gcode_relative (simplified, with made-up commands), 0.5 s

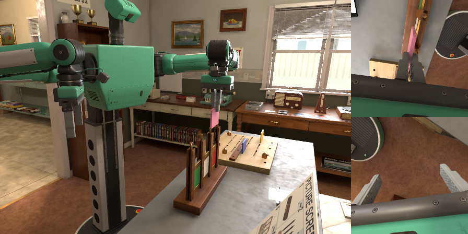R 437 -412 321, 0 0 -100, 82 -58 0, 110. L 614 44 334, 0 -1 -100, -96 -28 0, 5. Base. Camera 1106 -704 527, -66 71 -25, 73 68 1

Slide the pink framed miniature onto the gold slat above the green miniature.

T2 G91 G1 X5.0 Y-89.6 Z-3.0 A0.0 B0.0 C0.0 S0.0
